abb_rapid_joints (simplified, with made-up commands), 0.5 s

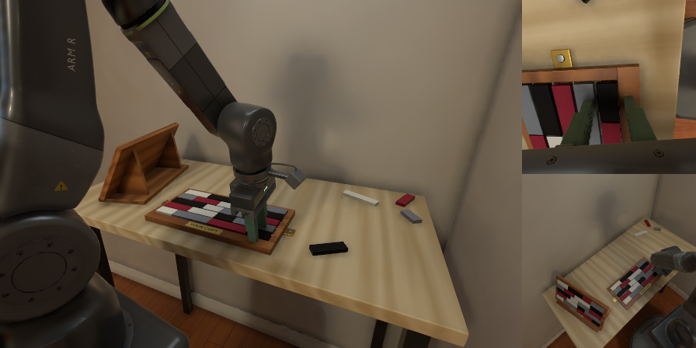R joints 11 22 118 6 31 67, 380 -119 31, 16 2 -99, -98 -12 -16, 35. Torso joints 408. Base. Camera -20 -363 342, 80 47 -37, 51 -86 0
MoveAbsJ [11.4,22.3,117.9,5.6,31.3,67.1], v10, fine, tool0;
g_MoveTo 34.9;
Set_torso [407.8];
Set_base [0.0,0.0,0.0];

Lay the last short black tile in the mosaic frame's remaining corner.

MoveAbsJ [8.9,15.0,115.2,3.2,42.0,71.9], v60, fine, tool0;
g_MoveTo 74.9;
Set_base [0.0,0.1,0.0];
